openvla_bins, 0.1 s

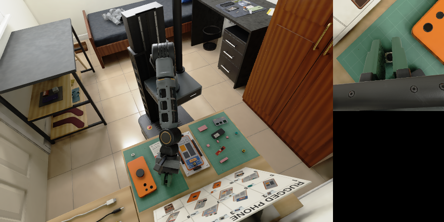R 0 287 703, -9 99 10, -98 -11 19, 14. Base. Camera 749, -8 -63 -77

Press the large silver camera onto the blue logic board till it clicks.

128 122 122 128 129 129 0 128 128 128
